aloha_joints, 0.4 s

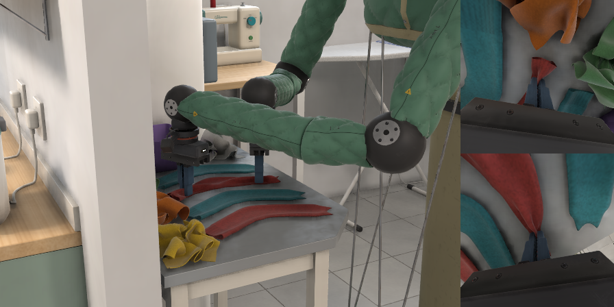R joints 5 33 -45 121 26 -99 80, 458 -128 15, 1 0 -100, -45 -89 -1, 4. L joints 34 10 -63 88 35 -95 90, 652 -129 15, 0 0 -100, 48 -88 0, 3. Torso joints 893. Base. Camera 1179 1256 560, -40 -87 -30, -90 43 -2
[0.602, 0.173, -1.108, 1.539, 0.603, -1.664, 1.570, 0.03, 0.084, 0.573, -0.780, 2.119, 0.454, -1.726, 1.391, 0.03, 0.893, 0.000, 0.000, 0.000]

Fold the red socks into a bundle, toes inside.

[0.610, 0.183, -1.093, 1.584, 0.615, -1.706, 1.578, 0.00, 0.097, 0.566, -0.772, 2.159, 0.466, -1.777, 1.403, 0.02, 0.893, 0.000, 0.000, 0.000]
